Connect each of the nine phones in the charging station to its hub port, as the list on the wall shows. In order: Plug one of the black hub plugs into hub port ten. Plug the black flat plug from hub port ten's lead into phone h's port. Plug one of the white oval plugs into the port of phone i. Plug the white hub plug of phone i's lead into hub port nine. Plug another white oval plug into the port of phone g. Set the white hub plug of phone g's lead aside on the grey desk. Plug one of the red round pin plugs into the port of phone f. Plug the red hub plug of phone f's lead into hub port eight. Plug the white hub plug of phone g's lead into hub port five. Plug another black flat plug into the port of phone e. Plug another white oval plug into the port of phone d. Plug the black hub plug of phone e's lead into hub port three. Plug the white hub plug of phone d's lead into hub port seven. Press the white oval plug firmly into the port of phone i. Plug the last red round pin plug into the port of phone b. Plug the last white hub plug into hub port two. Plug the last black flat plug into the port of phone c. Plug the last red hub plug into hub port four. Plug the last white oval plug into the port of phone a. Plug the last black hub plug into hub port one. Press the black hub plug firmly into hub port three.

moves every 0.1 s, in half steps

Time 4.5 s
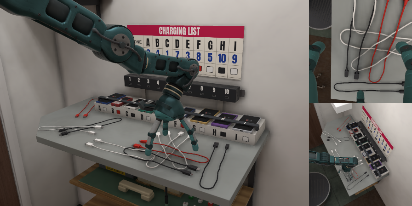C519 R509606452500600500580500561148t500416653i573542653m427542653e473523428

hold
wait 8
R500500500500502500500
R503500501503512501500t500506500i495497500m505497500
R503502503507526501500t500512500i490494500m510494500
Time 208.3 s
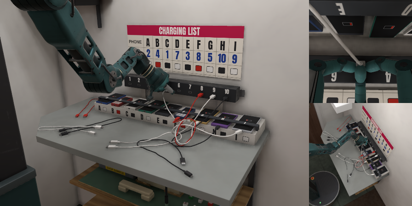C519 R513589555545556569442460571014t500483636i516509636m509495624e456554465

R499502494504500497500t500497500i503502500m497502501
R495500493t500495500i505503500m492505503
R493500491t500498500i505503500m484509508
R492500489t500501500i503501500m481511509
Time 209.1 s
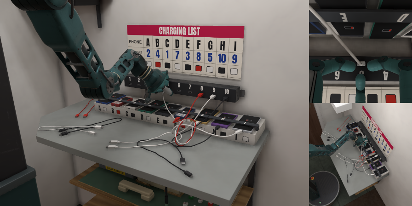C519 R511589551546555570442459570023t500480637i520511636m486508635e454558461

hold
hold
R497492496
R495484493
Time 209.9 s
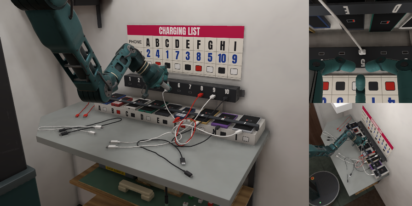C519 R510583547549552570446455571022t500481637i517510636m484509636e453560458

R513486462529534506500
R518482451539544507500
R516484441544550508500
R518486437546552510500
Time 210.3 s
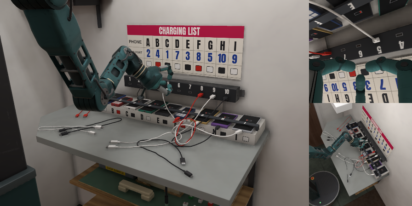C519 R514578536569535563473432568022t500481637i517510636m484509636e451564452

R516490437550554509500
R515496435550554509500
R513504432550552509500
R513510430550552511500
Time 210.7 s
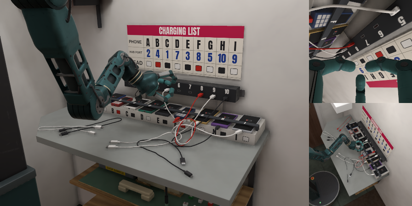C519 R517578523586522545498412547022t500481637i517510636m484509636e448568444

R508516426548552514500
R504520423548552514500
R501526419548552514500
R499528419549552516500
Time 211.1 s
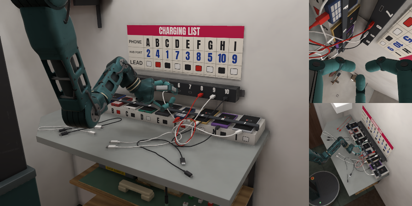C519 R518583503597521513521402503022t500481637i517510636m484509636e446571437

R497528418549552518500
R495528416549552518500
R492526414549552518500
R493526416547552518500
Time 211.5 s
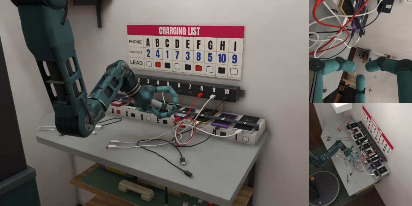C519 R517589484593535485526413459022t500481637i517510636m484509636e444573428

R491524418545554518500
R489524421545554518500
R489526423543554516500
R490528425541556517500
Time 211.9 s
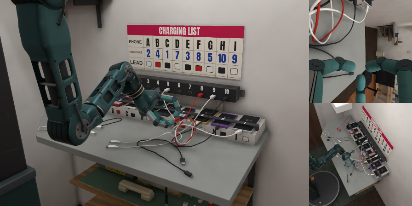C519 R514595466576555465512435425022t500481637i517510636m484509636e442574419

R490530427541558517500
R490532429541558517500
R488538429539558517500
R488542429535558517500
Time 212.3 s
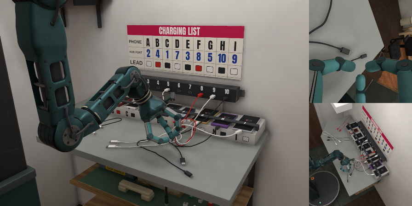C519 R511604450550575457482460410022t500481637i517510636m484509636e438575413

R489538437530554514500
R491532449526546511500
R493524463519534507500
R494516473513524504500
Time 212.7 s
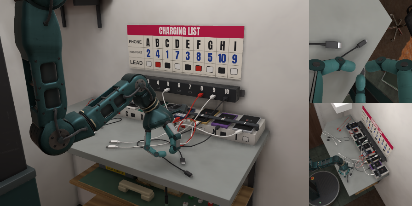C519 R509610441531585458458473413022t500481637i517510636m484509636e434574409

R496508484506512501500
R499502496502504500500
hold
hold
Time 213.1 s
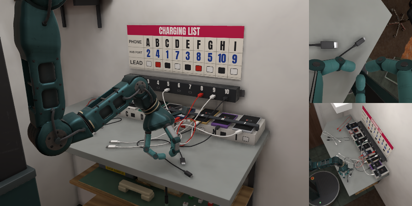C519 R508611439528587459453476415022t500481637i517510636m484509636e433574409

R513504494
R527508490
R540514484
R546518482
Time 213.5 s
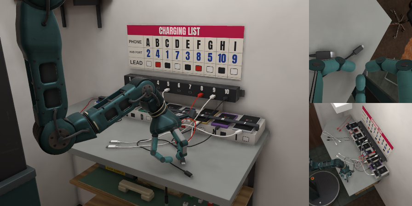C519 R515613436528587459453475415022t500481637i517510636m484509636e435575410

R544524484
R537530487498502498500
R525532491
R514530496
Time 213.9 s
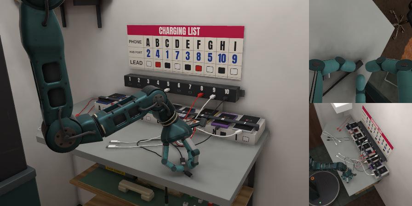C519 R522620433528586458452474416022t500481637i517510636m484509636e439575413

R506524497
R502518498t500503500i498499500m502499500
R500510500t500505500i496498500m504498500
Rt500505500
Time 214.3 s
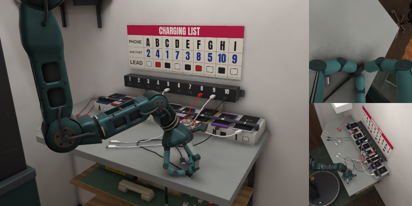C519 R522623433528586458453475416016t500484637i515508636m486508636e439575413

Rt500504500i496498500m504498500
R500502500t500499500i496498500m500500501
Ri496498500
Ri496498500
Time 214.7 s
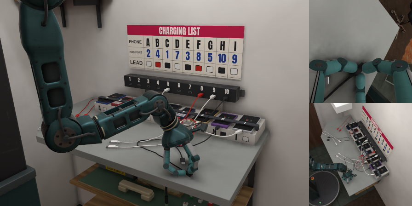C519 R522623433528586458453475416012t500484637i510506636m486508637e439575413

Ri496498500
Ri496498500
Ri496497500
Rt500502498i498499498m503499498
Rt500504498i496498497m505497497
Ri497498497
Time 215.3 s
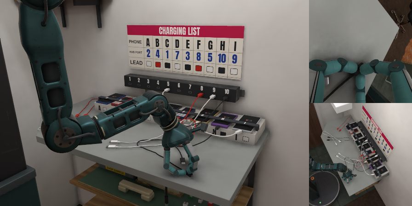C519 R522623433529586458452475416009t500484636i507504636m487508636e439575413

Rm505497497
Rt500504498i498499498
Rt500505497i498499498m506496496
Ri497498498m507496495
hold
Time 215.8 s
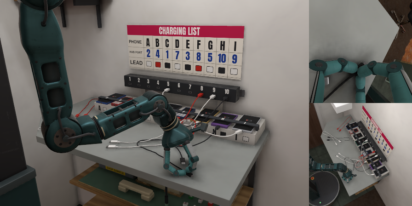C519 R522623433528586458453475416005t500485636i502501632m487508636e439575413

Rt500506496m508495494
Rt500507496i498499499m509495494
hold
Rt500508495i497499498m510494493
R500496500m511494492
R498490502500498500500t500509494i497498497m512493491
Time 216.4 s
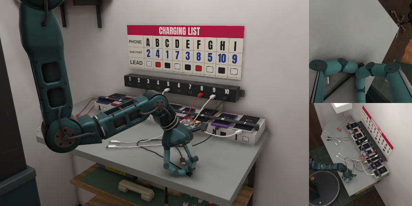C519 R522622433528586458453475416004t500485636i499500630m487508636e439575413

R493476511500488498500
R487464520500476498500t500506496i501501501m509495494
R477454535498464500500t500505497i503502503m507496496
R466454549498454500500m508496495
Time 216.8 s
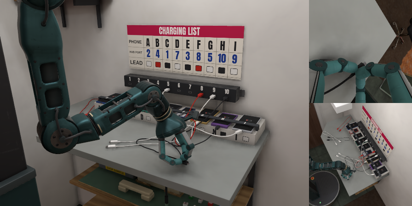C519 R520615438536586463467474409004t500485636i499500630m487508637e437575412

R456462563500446500500i502501502
R451472569500444502500t500507495i499500499m509495493
R449482573500442502500t500508494i497499497m511494492
R447490574500442502500t500509494i496498496m512493491
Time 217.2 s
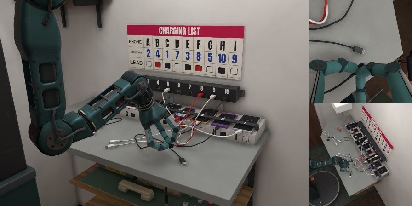C519 R508608455549586483512474404004t500485636i500500630m487508637e434574409

R447496574500442502500t500510493i496498496m513492489
R450498577500442502500t500511492i496498496m515492488
R454500579500442502500i497498498
R459500582500442502500
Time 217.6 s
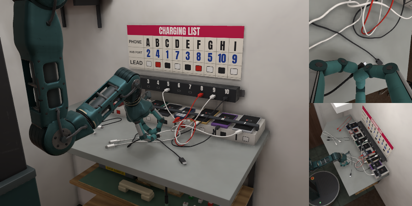C519 R498608472551586505552474419007t500485636i496498627m487508637e435574409

R465498587502442500500
R474494590502442500500
R487494597502442502500
R502496603502444502500
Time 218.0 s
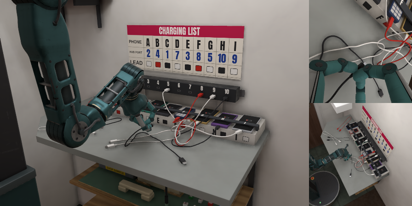C519 R493607490546586524578474444007t500485636i495497627m487508637e442574417

R514502605500446500500
R522506604498448500500
R523510592498456500500
R522514574498466500500
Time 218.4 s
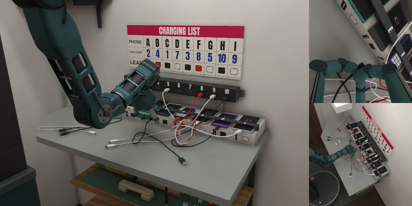C519 R497609515533586539594473480007t500485636i495497627m487508637e455570435

R517514554500474500500
R513510539502482500500
R511508525502490500500t500510493i502501502m513493490
R510506515t500506496i506503505m509495494
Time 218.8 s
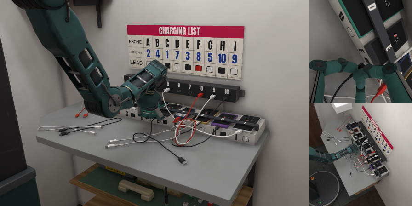C519 R500611523528586543596473491007t500485636i496497627m487508637e461566443

Rt500505497i507504506m507496496
hold
Rm507496495
R500500500i501501501
hold
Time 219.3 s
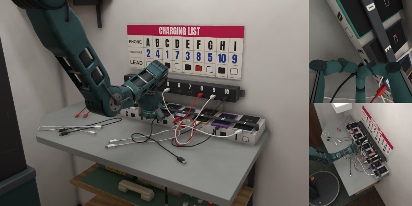C519 R500611523528586543596473491005t500485637i502501632m487507637e462565444

hold
R503498504502504498500t500506496i499499499m508496494
R505496507504506497500
R505498507
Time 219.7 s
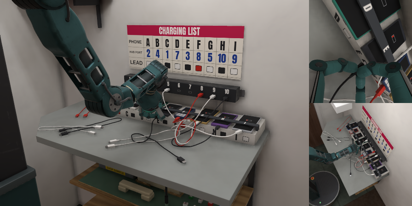C519 R501611524530585544595472488004t500485636i501501632m487507637e462565444

R503500506
R503498504
hold
R500500502
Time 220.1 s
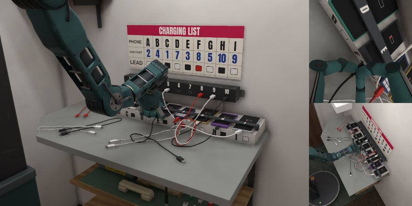C519 R501611525530585544595472488004t500485636i501501632m487507637e462565445

R500502502
R503500504
R503500504
R503500504
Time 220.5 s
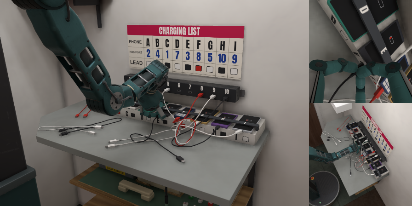C519 R502611525530585544595472488004t500485636i501501632m487507637e462564445

R503498504
R503498504m508496494
Rt500508495i498499498m510495493
Rt500509494i496498497m512494492
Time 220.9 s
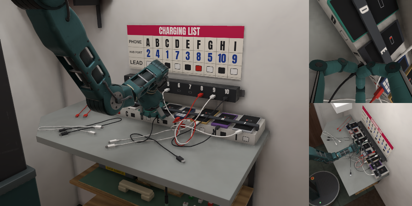C519 R502611525530585544595472488004t500485636i501500632m487507637e462564445

Rt500510493i495497496m513493490
Rt500512492i494497495m515492488
Rt500514489i493496493m518490484
Rt500515489i494496494m519489483
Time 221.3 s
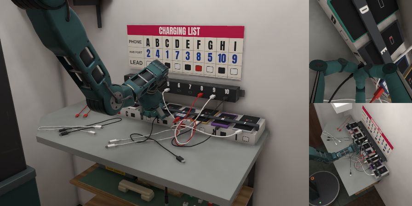C519 R502611526530585544595472488007t500485636i495497627m487507637e462564445

R505498505t500517488i495497496m521488482
R505498507i497498499
R508498511504500497500i499499501
R508498511517500490500
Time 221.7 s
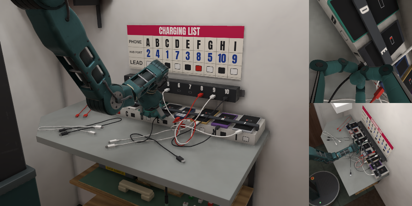C519 R502611526530585544595472488011t500485637i490494623m487508637e463564446

R508496511528500482500
R507496509532502480500
R510494511532500480500
R510494513526500482500
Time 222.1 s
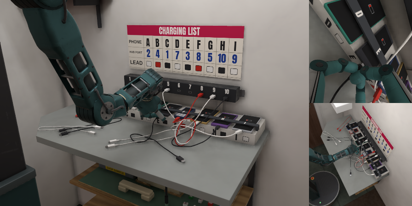C519 R502611526540570560591463482011t500485637i490494624m487508637e456569436

R510494513518500487500
R510496511509500493500
hold
hold
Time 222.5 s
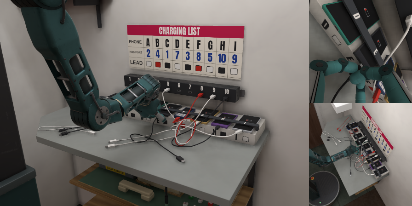C519 R502611527544563564589460479011t500485637i490494624m487508637e454571433

hold
hold
hold
R510492513
R512492516
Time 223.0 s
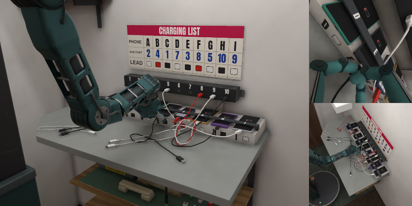C519 R503610527544563564589460479011t500485637i490494624m487508637e454571434

R512492516
R512492516
hold
hold
